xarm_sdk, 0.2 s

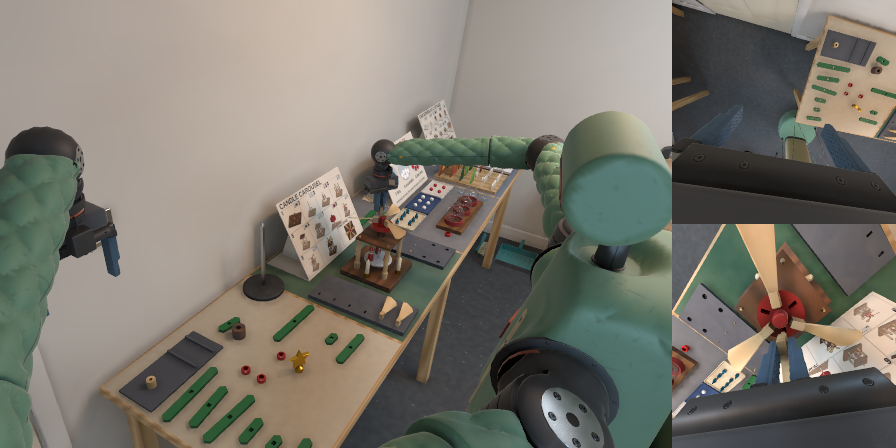R 717 -716 254, -2 -2 -100, 52 85 -3, 13. L 741 362 575, 0 0 -100, 0 -100 0, 110. Base. Camera 129 680 1051, 41 -76 -50, -86 -51 6
right.set_servo_cartesian([717.5, -715.6, 253.7, -178.2, -0.5, 148.6])
right.set_gripper_position(98)
left.set_servo_cartesian([741.3, 362.5, 574.8, -179.8, 0.1, 0.0])
left.set_gripper_position(850)
base.move(0.0, 0.0, 0.0)

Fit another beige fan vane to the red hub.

right.set_servo_cartesian([717.8, -715.6, 239.4, -177.8, -0.3, 148.2])
right.set_gripper_position(0)
left.set_servo_cartesian([741.5, 362.5, 574.6, -179.8, 0.1, 0.0])
